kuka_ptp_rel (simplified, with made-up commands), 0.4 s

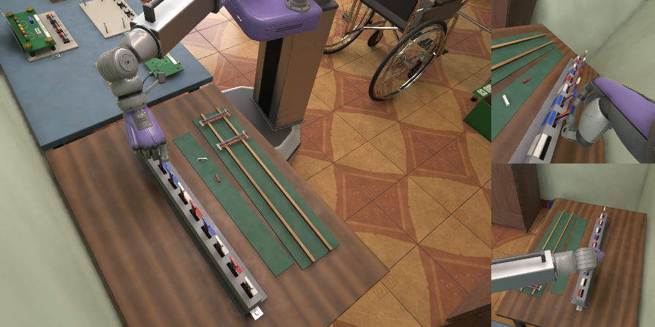R joints -39 90 241 35 -69 -64, 588 574 912, 1 5 -100, -10 99 5, 3, tips 17 30 104, 18 65 105, 7 33 71, -8 28 64, -17 30 57. Torso joints 607. Base. Camera 649 1097 1593, -30 -50 -81, -90 43 7

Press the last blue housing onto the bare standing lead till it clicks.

PTP_REL {A1 -0.05, A2 -0.69, A3 -0.3, A4 0.13, A5 0.58, A6 -0.37}
GRIP(0.0)
